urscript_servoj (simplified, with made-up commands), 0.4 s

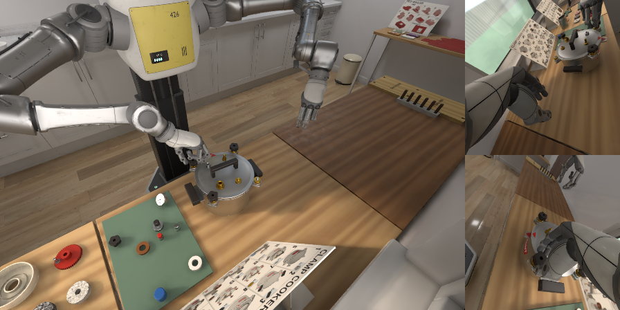R joints 59 68 -86 137 43 -40 32, 470 -127 159, 0 0 -100, 43 90 0, 30, tips 15 27 134, 25 73 136, 6 73 135, -11 44 66. L joints 72 80 -83 118 90 -35 -2, 603 271 232, 0 0 -100, -57 82 0, 32, tips 15 -27 135, 26 -74 136, 7 -75 136, -11 -43 71. Torso joints 801. Base. Camera 957 -342 703, -55 44 -71, 61 79 2
right: servoj([1.0292, 1.1914, -1.5057, 2.3935, 0.7529, -0.6902, 0.5659])
right: rq_move(181)
right: set_thumb([0.015, 0.027, 0.134])
right: set_index([0.025, 0.073, 0.136])
right: set_middle([0.006, 0.073, 0.135])
right: set_ring([-0.011, 0.044, 0.066])
left: servoj([1.2548, 1.3927, -1.4481, 2.0649, 1.5678, -0.6048, -0.0377])
left: rq_move(177)
left: set_thumb([0.015, -0.027, 0.135])
left: set_index([0.026, -0.074, 0.136])
left: set_middle([0.007, -0.075, 0.136])
left: set_ring([-0.011, -0.043, 0.071])
set_torso([0.801])
set_base([0.000, 0.000, 0.0000])

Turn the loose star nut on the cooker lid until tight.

right: rq_move(153)
right: set_thumb([0.014, 0.022, 0.133])
right: set_index([0.026, 0.079, 0.135])
right: set_middle([0.006, 0.079, 0.135])
right: set_ring([-0.011, 0.044, 0.070])
left: set_thumb([0.014, -0.027, 0.134])
left: set_middle([0.007, -0.075, 0.135])
set_base([0.000, 0.000, 0.0001])
